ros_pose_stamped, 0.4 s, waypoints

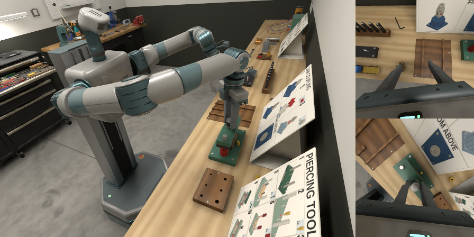R 690 -7 130, 0 0 -100, 69 -72 0, 36. L 584 337 128, 43 8 -90, 19 -98 0, 91. Base. Camera 815 -636 629, -41 70 -59, 89 44 -10
right_pose: {position: {x: 0.6904, y: -0.0068, z: 0.1300}, orientation: {x: 0.928, y: 0.373, z: 0.001, w: 0.002}}
right_gripper: {position: 0.0359}
left_pose: {position: {x: 0.5840, y: 0.3366, z: 0.1282}, orientation: {x: -0.970, y: -0.092, z: -0.222, w: 0.019}}
left_gripper: {position: 0.0909}
base: {forward: 0.0000, left: 0.0000, turn_left: 0.000}

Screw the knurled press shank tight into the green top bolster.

right_pose: {position: {x: 0.6910, y: -0.0071, z: 0.1293}, orientation: {x: 0.591, y: 0.807, z: 0.001, w: 0.002}}
left_pose: {position: {x: 0.5841, y: 0.3362, z: 0.1284}, orientation: {x: -0.971, y: -0.091, z: -0.220, w: 0.018}}
base: {forward: 0.0000, left: 0.0001, turn_left: 0.000}
